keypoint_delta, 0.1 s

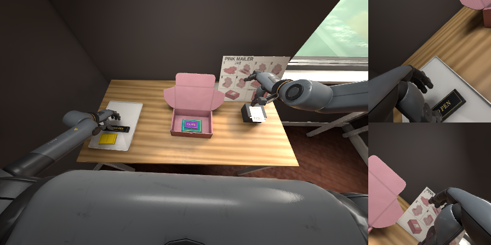R 292 403 377, -2 95 31, -7 -31 95, 96, tips 17 -13 122, 29 105 124, 6 107 124, -18 107 121. L -418 649 352, 0 100 -2, -18 -2 -98, 52, tips 17 -12 124, 27 -80 125, 6 -81 125, -16 -82 121. Base. Head 3 61. Camera 1540, 0 88 48, 100 0 0

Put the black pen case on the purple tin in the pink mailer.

R500500500t500500500i500502499m500500500r500500500 L478503499503499494495499504t500500500i500500500m500500500r500500500 B500500500
